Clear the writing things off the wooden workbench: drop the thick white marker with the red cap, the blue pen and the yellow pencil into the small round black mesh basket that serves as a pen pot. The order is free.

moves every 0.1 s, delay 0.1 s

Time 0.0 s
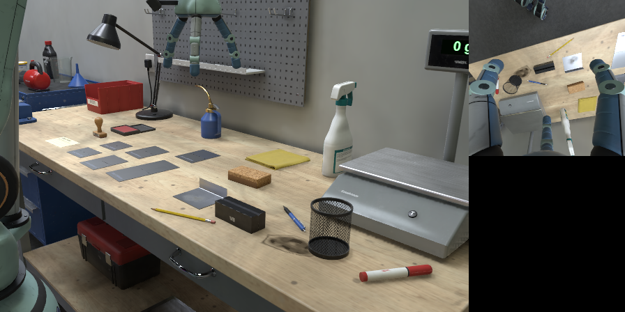C518 R484524479500600499504501600142t500418647i571541647m429541647e425467416

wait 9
R501501499t500501500i499500500m501500500
R509507495t500512500i490494500m510494500
R518514490
R526520484500499500500t500510499i491495499m509495499
R533526480500498500500t500507499i491495499m509495499
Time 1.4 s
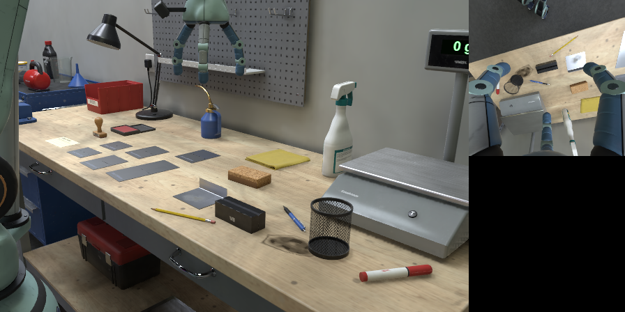C518 R491530475499600499503501600123t500430647i560535647m440535647e427468416

R539531477500497499500t500506500i490494500m510494500
R543533475500496499500t500505500i490494500m510494500
R545535473500496499500t500506500i489494500m511494500
R546535473500496499500t500507500i490494500m510494500
R545536472499496499500t500508500i490494499m510494499
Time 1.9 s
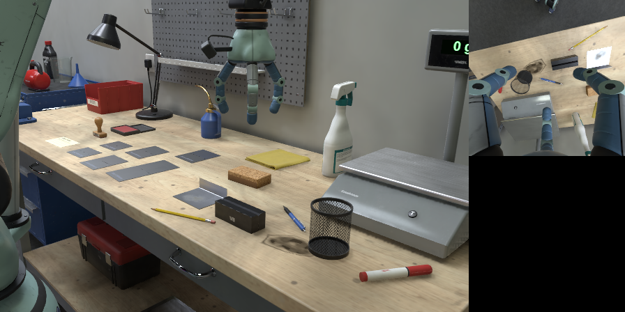C518 R511546462499600500497500600095t500439646i546527647m454527647e436471418

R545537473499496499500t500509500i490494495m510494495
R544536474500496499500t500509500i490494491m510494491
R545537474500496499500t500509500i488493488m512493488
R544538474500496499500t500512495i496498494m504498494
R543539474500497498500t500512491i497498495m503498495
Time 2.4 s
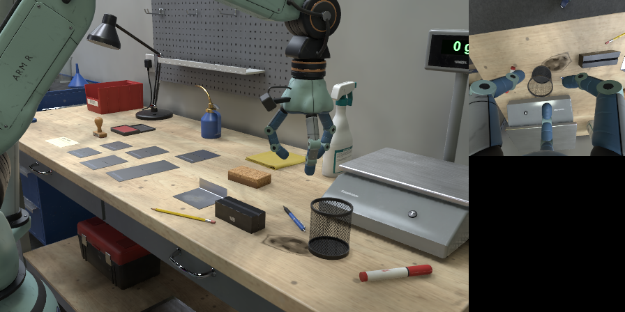C518 R537568446499600500489500599057t500456645i528516635m472516635e458483420

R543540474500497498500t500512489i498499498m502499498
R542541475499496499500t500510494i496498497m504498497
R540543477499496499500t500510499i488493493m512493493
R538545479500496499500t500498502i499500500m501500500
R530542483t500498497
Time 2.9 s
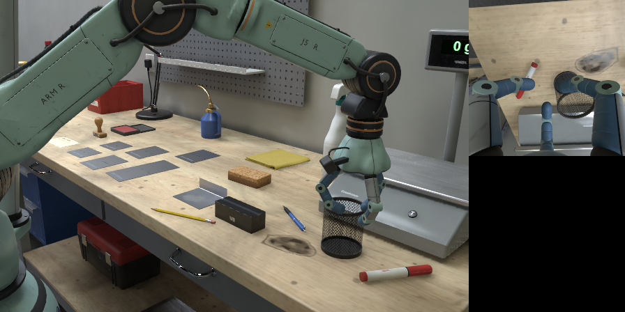C518 R559591433499600500482500598035t500471637i521512630m479512630e478502417

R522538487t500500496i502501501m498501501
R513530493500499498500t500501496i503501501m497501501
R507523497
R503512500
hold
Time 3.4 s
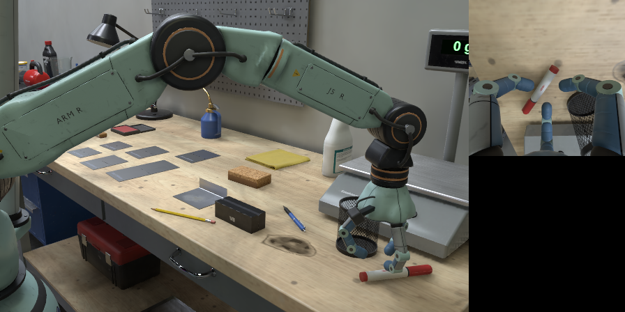C518 R565605428500600500480500598043t500470632i526515632m474515632e484512416

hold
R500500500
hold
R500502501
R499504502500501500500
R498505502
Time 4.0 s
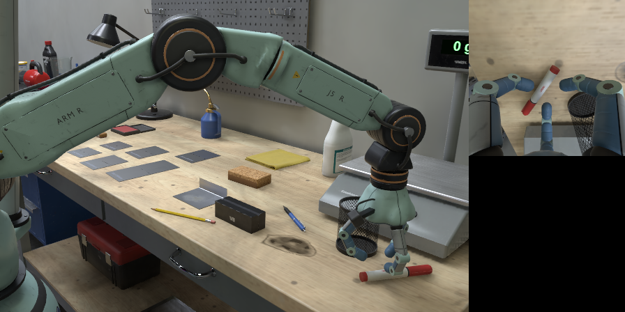C518 R566606429500600500480500598044t500470632i526515633m474515633e485513416

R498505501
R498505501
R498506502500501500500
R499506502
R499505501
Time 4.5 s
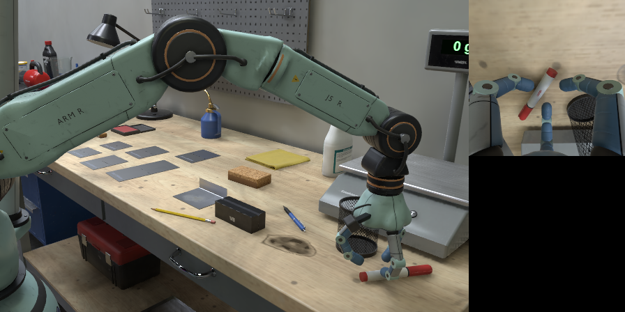C518 R564609430500600500482500598044t500470632i526515633m474515633e485513417

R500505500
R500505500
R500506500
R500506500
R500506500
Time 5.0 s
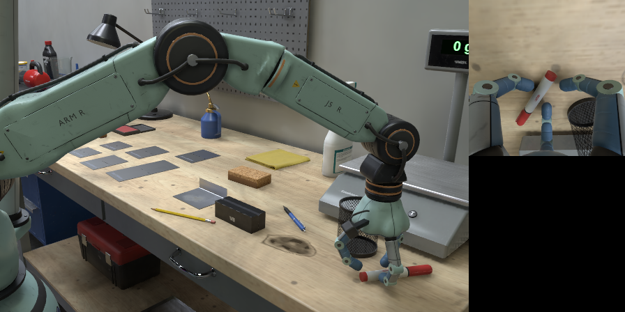C518 R564612430500600500482500598044t500470632i526515633m474515633e485514417

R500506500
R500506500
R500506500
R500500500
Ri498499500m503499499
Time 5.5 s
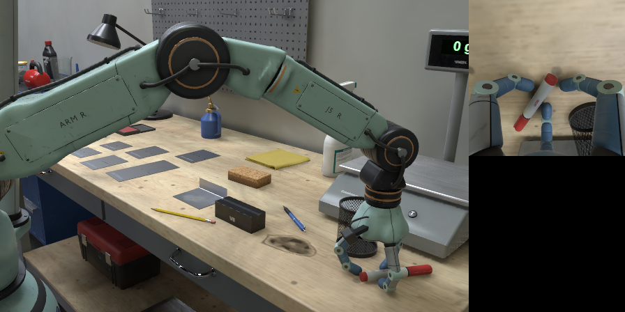C518 R564614430500600500482500598044t500470632i526515632m474515632e486516417

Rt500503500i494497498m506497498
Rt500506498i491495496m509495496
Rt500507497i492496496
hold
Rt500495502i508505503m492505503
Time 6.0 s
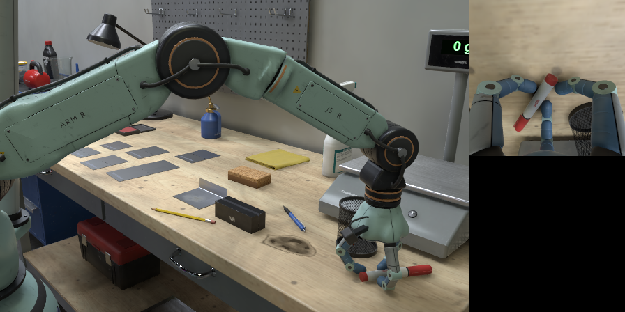C518 R564614430500600500482500598029t500475630i518510629m482511629e486515417

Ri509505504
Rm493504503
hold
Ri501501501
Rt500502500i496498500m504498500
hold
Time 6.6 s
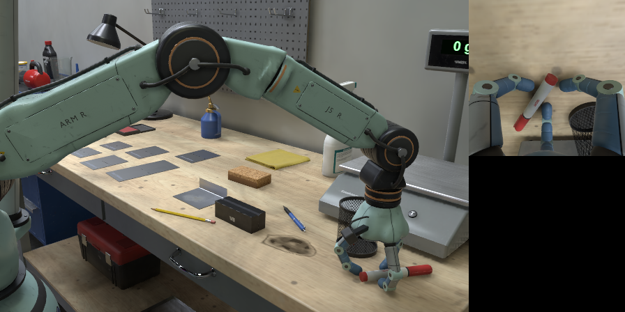C518 R564614430500600500482500598043t500470632i526515632m474515632e486515417

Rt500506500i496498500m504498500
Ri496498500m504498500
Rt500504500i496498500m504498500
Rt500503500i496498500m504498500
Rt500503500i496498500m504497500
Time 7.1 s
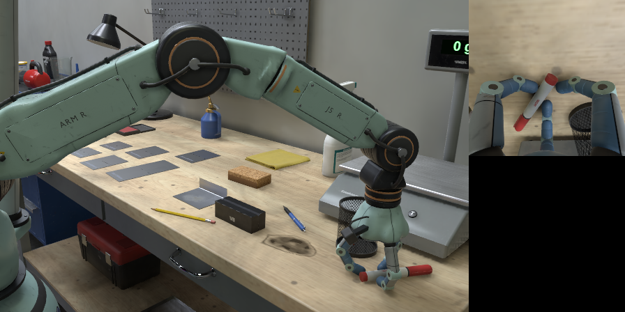C518 R564614430500600500482500598030t500476632i520512632m480512632e486515417

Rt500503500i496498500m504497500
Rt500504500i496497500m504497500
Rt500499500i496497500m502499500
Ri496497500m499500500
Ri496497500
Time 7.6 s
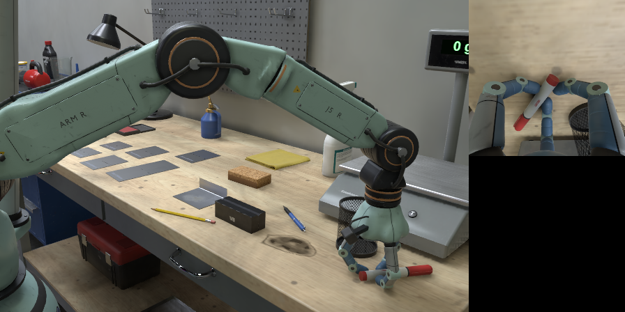C518 R564614430500600500482500598021t500478633i514509633m485509633e486515417

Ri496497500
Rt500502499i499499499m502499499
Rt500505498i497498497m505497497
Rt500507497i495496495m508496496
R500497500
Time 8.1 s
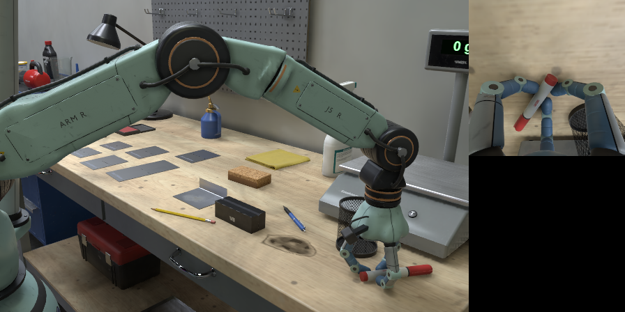C518 R564614430500600500482500598019t500478632i512508632m485508632e486515417

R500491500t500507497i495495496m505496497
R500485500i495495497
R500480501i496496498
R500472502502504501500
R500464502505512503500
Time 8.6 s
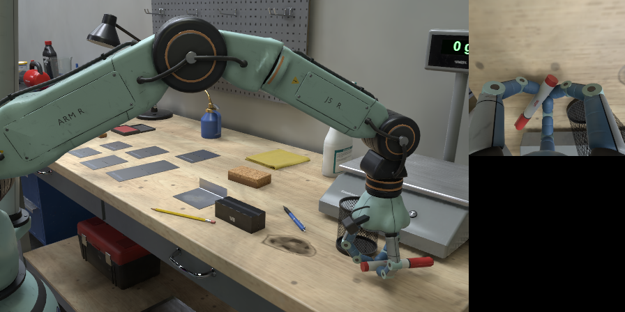C518 R564607430500600500483500599014t500479633i508507631m490508630e484511417

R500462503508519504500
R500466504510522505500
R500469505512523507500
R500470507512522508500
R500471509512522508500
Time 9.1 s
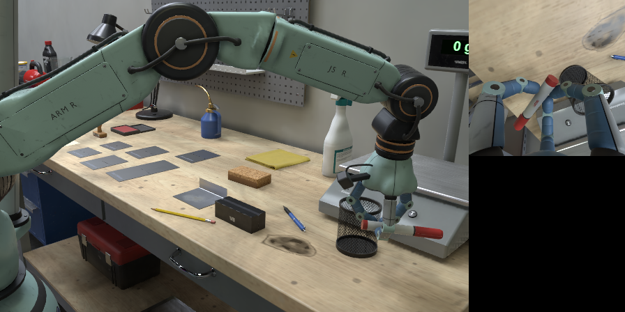C518 R564590433495599516517485597014t500479633i508508631m490508630e483509413

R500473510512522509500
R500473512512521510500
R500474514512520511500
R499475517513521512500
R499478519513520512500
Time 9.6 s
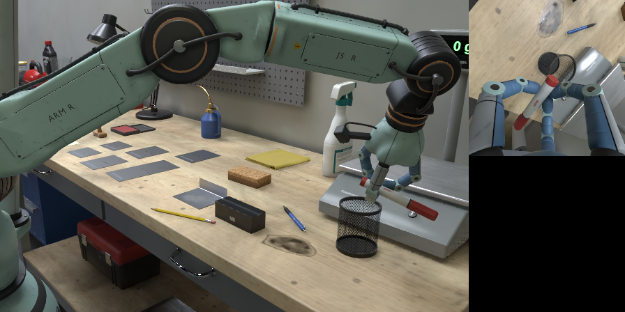C518 R564572441490590542561472574014t500479633i508508631m490507630e483510409

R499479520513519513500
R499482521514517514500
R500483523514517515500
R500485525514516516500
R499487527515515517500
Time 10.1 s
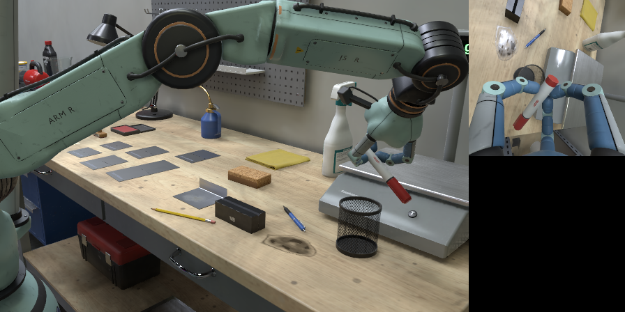C518 R564562452488576564587476544014t500479633i508508631m490507630e484511408

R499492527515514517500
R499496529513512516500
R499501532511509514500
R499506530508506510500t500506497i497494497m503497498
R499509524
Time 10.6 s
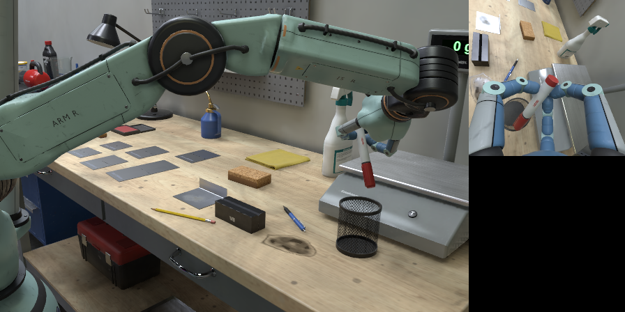C518 R563558470486552584599499517014t500479633i508508631m490507630e486514411

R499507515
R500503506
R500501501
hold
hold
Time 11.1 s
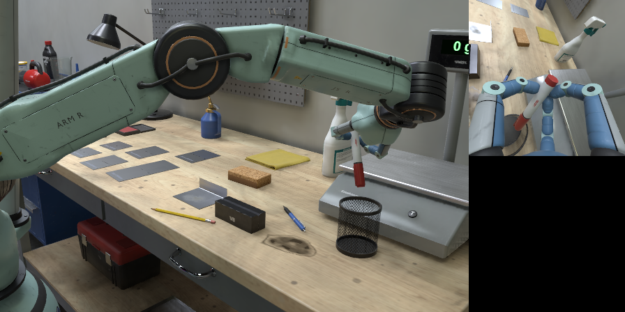C518 R563561476487551585599500515013t500479633i508507631m490507630e486515413

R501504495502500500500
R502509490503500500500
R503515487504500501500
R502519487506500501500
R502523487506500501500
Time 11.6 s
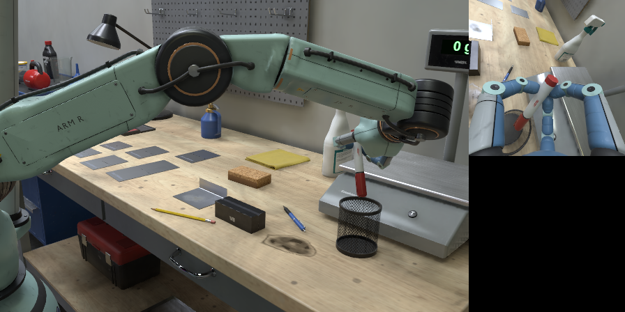C518 R564565472486546588599500515013t500479633i508507631m490507630e487517411

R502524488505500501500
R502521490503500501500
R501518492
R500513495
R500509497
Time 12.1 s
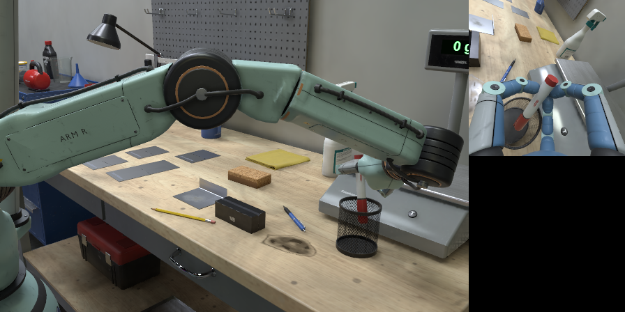C518 R565576466486540591599500515013t500479633i508507631m490507630e490524407

R500504498
R500501499
R500500500
hold
Rt500505498i498496498m502498499
Rt500502499i499499499m501499499
R500499500t500499500i501500500m499500500
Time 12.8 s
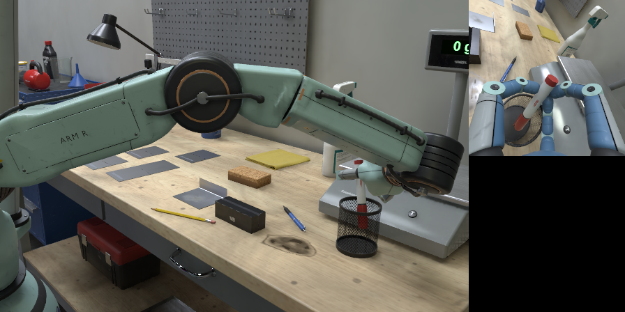C518 R565578466486540591599500515013t500479633i508507631m490508630e491525407

R500498500t500497500i503501500m497501500
R500498500t500495499i505502500m495502500
R500498500t500493500i513506501m490505501
R500496500t500497499i511504501
R500487497t500501500m494502502
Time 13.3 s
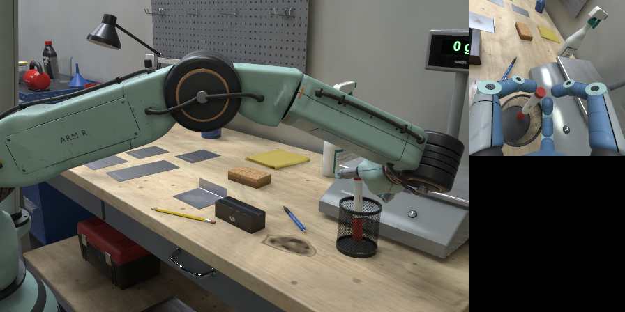C518 R565577466486540590599501515030t500472633i517511631m483511631e491524407

R499477495i503500501
R493468501497500499500t500502500i501500501
R486466510492499498500
R478479523484499496500
R473496534478499495500
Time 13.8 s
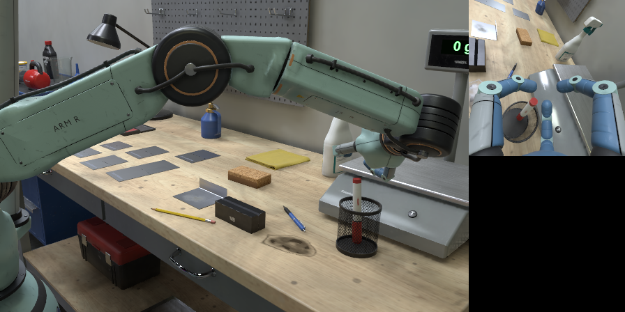C518 R562564466486545588599500516034t500474633i522512633m479512632e486514408

R471507537475498495500
R471514536474498495500
R473519534474498495500
R474524533474498494500
R478530530474498494500
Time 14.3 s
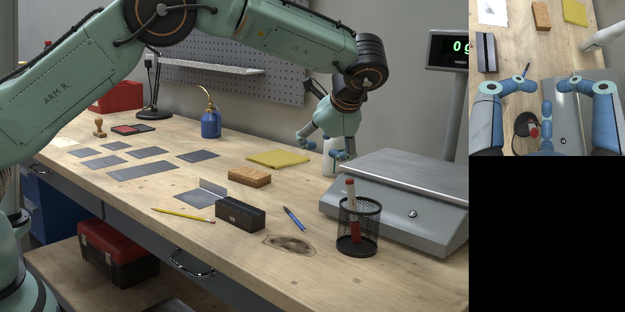C518 R545571486490583555598499520034t500475633i522512633m479512633e471497427

R481535525474499495500
R484540522474499495500
R487543518475498494500
R491543512479498495500
R494539507485499497500
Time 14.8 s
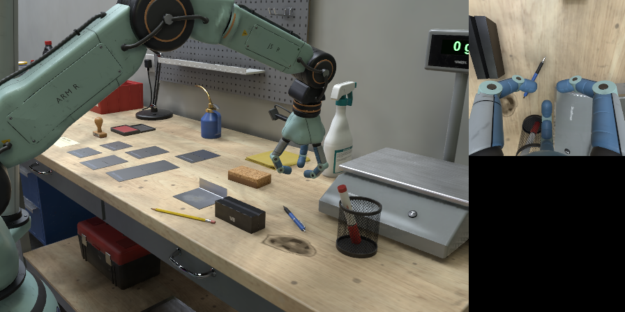C518 R537592497498599511597499524034t500475633i522512633m479512633e470505445

R497531503492500498500
R499523501497500499500
R499513500
R500504500
hold
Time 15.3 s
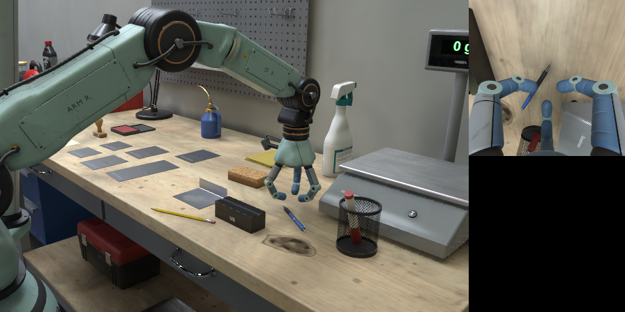C518 R536605498500600500597500524034t500475633i522512633m479512633e471510449

R500500500
R499501500
R498505500
R497510500500501500500
R498514499
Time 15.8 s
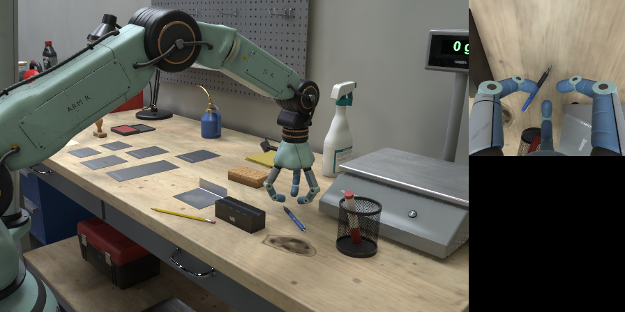C518 R535606498500600500597500524034t500475633i522512633m479512633e471510449

R498515499
R499513500
R500511500
R500509500
R500507500
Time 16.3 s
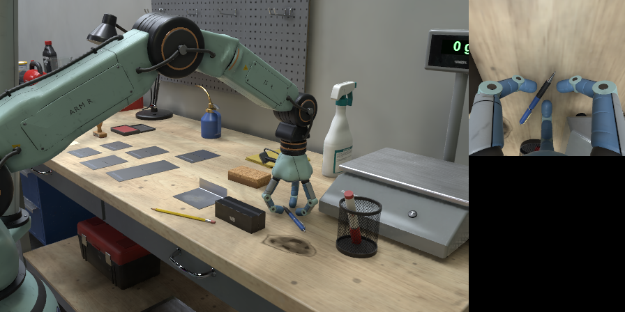C518 R535613498500600500597500523034t500475633i522512633m479512633e472513450

R500504500
Rm499501500
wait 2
Rt500505500i496498500m504498500
hold
Ri496498500
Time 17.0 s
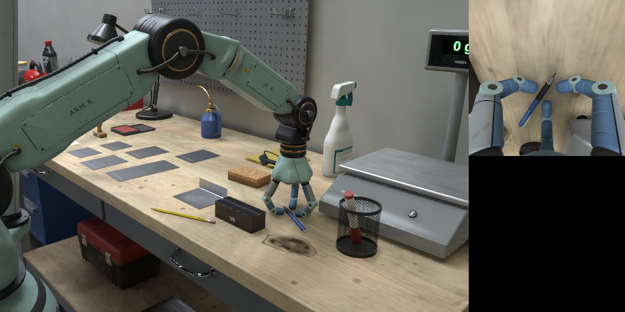C518 R535614498500600500597500523030t500477632i520511632m480512632e473513450

Rt500503501i496498501m504498501
R500502500i496498501
Rt500503501i496498501m504498501
Rt500503500i496497500m504498500
Rt500504500i496497500m504497500
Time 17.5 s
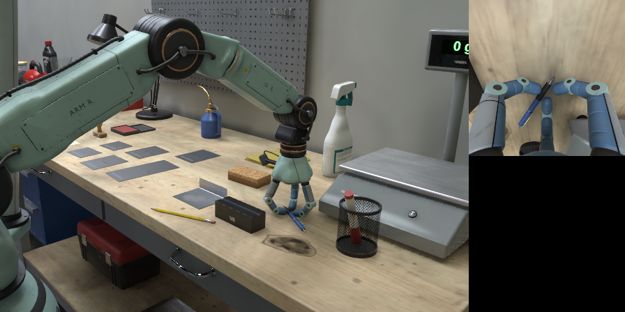C518 R535614498500600500597500523018t500482632i514508633m486509632e473513450

Rt500504500i496497500m504497500
Rt500499500i498499500m504498500
Ri501500500m504497500
Rt500498500m504497500
Ri501501500m504497500
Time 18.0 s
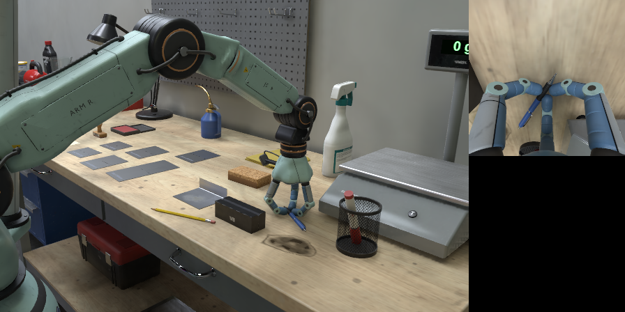C518 R535614498500600500597500523011t500483632i511506632m491506632e473513450

Rm504497500
Rm504497500
Rt500501500i499500500m500499500
Rt500503499i497498498m502498498
Rt500505498i494496496m505497496
Rt500506497i494496495m506496495
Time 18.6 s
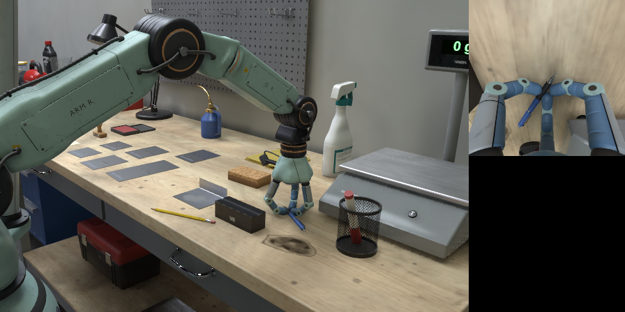C518 R535615498500600500597500523008t500483632i510506631m494505632e473513450

Ri495497497
R500499500t500505498m505495496
R500493500
R500486500
R500480500
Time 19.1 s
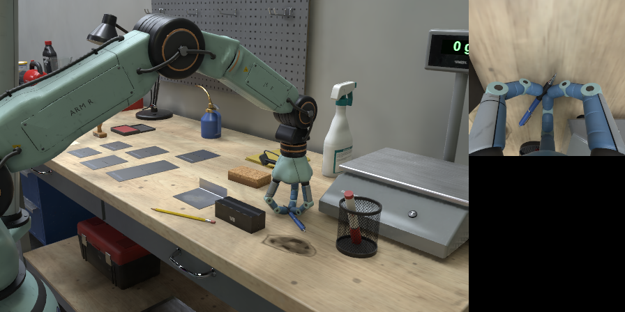C518 R535613498500600500597500523005t500484632i508505630m495505631e472512450

R502470499504501500500
R504456497510502501500
R506448494517504502500
R507447491522505502500
R510449490525506503500
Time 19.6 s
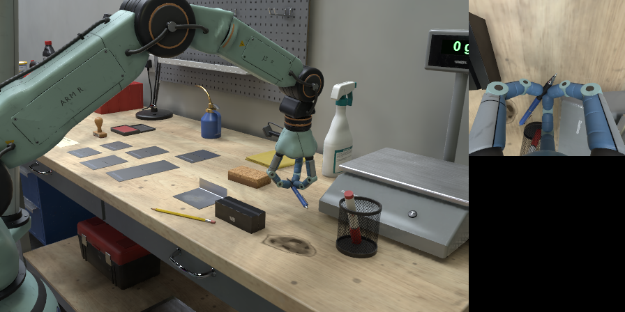C518 R537591497499598519598497519005t500484632i508505630m495505631e468498438

R513451489526506503500
R517452486526506503500
R519453484526506502500
R523456482527506502500
R526461481526505503500
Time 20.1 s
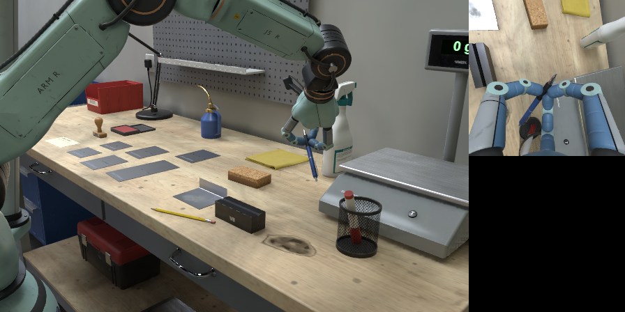C518 R544567492501581558600495506005t500484632i508505630m495505631e465490425

R531466478526505503500
R536472475527506502500
R537482474524505502500
R536494476517504502500
R532504480511503501500
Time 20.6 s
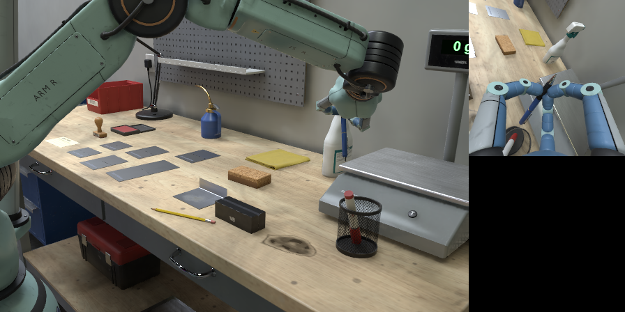C518 R560548480506546588600498494005t500484632i508505630m495505631e473496413

R523510485506501500500
R513509491
hold
R501501500
R500501500
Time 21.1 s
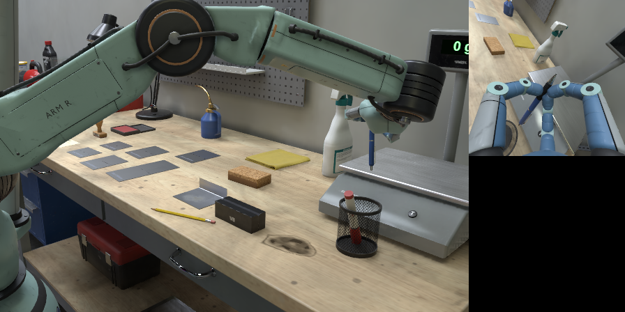C518 R571551473508537593600500492005t500484632i508505630m495505631e482507410

hold
hold
R500507499
R500514497
R500520494
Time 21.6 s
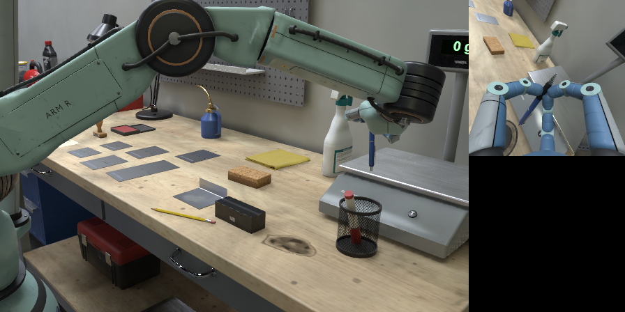C518 R571553473508537593600500492005t500484632i508505630m495505631e482508409

R500524492
R500528491
R500531490
R500531489
R500528489
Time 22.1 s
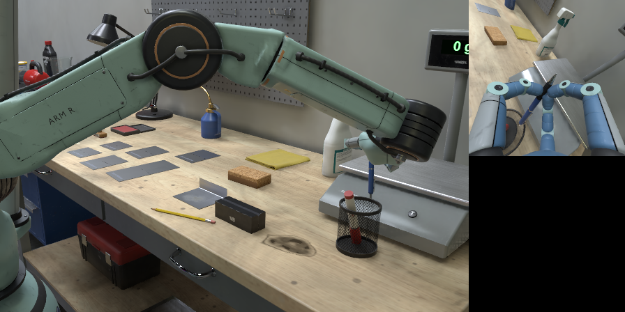C518 R571566469508537593600500492005t500484632i508505630m495505631e485512408

R500524491
R499519493
R499515495
R500510496
hold
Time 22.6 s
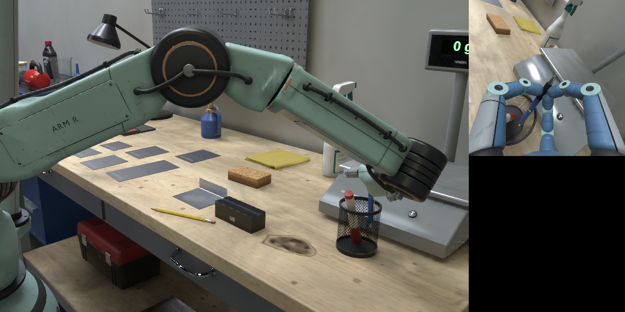C518 R571578464508537593600500492005t500484632i508505630m495505631e487517406

R500501499
hold
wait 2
R500499500t500502499i500500499m500498498
R500498500t500496500i507504501m491503500
R500498500t500492501i512506502m485507501
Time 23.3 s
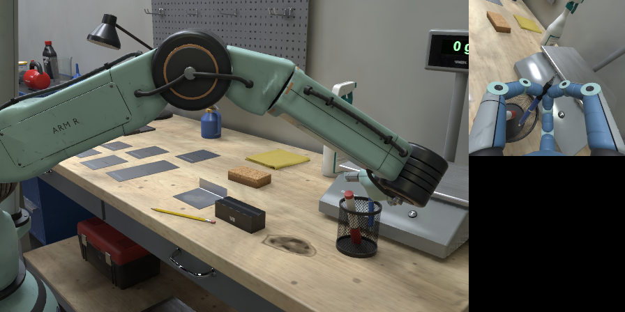C518 R571579464508537593600500492005t500484632i508505630m495505631e488517405

R500498500t500492502i512506503m485507502
R500496500t500496500i507504501m491505501
R498488497t500499500
R494479495
R482471497499499501500
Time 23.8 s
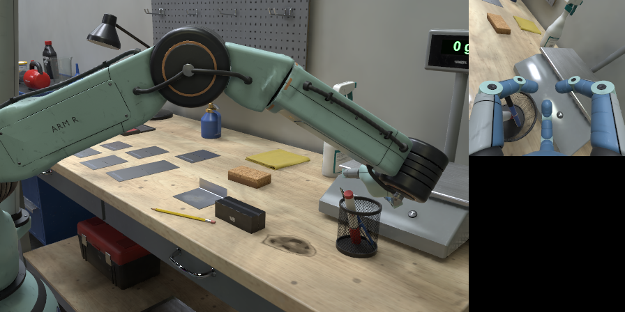C518 R570575463508537593600500492031t500476633i520512632m479512632e486513405

R470470503496497502500
R458478511490493504500
R451488516485488506500
R449495519482485506500
R448498521480484504500
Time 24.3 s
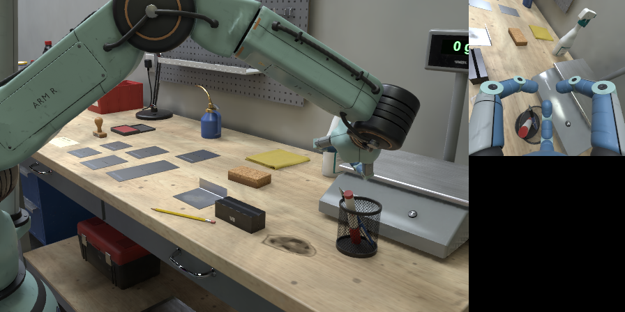C518 R550564467494551586600506503032t500476633i521512632m479512632e473495410

R449501521479483502500
R448503521479483501500
R448505521479483499500
R448506520480482497500
R447508521482481494500
